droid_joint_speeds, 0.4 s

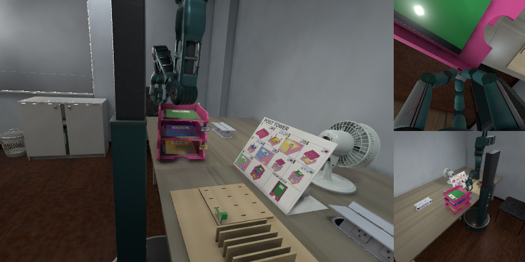R joints -110 -3 136 -16 -95 -162, 8 290 1057, 0 1 -100, -10 -100 -1, 11, tips 0 -14 152, 12 7 152, -12 7 152. Torso joints 844. Base. Camera -80 -756 1211, 26 93 -27, 97 -25 7

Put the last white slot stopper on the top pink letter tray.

[0.05, -0.02, -0.01, 0.07, 0.05, 0.01, 1.00, 0.000, 0.000, 0.000, 0.000, 0.000, 0.000, 0.000, 0.000, 0.000, 0.000, 0.000, 0.000, 0.000]
